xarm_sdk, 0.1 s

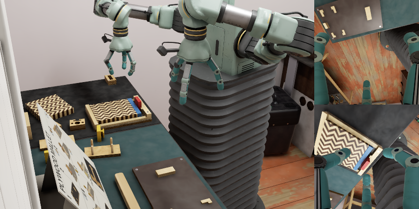R 355 -239 168, 2 2 -100, -97 24 -1, 70, tips 0 -43 147, 37 22 146, -37 21 147. L 451 296 322, 0 0 -100, 0 -100 0, 142, tips 0 82 147, 71 -41 147, -71 -41 147. Base. Camera 1146 1043 812, -53 -70 -47, -80 60 0
right.set_servo_cartesian([355.0, -238.6, 167.7, -179.3, 1.2, -103.8])
right.set_gripper_position(416)
right.move_thumb(0.0, -42.9, 146.6)
right.move_index(37.2, 21.7, 146.5)
right.move_middle(-36.8, 21.2, 146.6)
left.set_servo_cartesian([451.0, 295.5, 322.5, -180.0, 0.1, 0.1])
left.set_gripper_position(850)
left.move_thumb(0.0, 82.0, 146.6)
left.move_index(71.1, -41.0, 146.5)
left.move_middle(-71.1, -41.0, 146.5)
base.move(0.0, 0.0, 0.0)

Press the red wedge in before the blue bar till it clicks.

right.set_servo_cartesian([356.6, -240.1, 167.8, -179.2, 0.9, -103.8])
right.set_gripper_position(419)
right.move_thumb(0.0, -42.5, 146.6)
right.move_index(37.6, 21.8, 146.5)
right.move_middle(-36.4, 21.3, 146.5)
left.set_servo_cartesian([451.3, 296.3, 322.1, -180.0, 0.1, 0.1])
base.move(0.0, -0.1, 0.0)
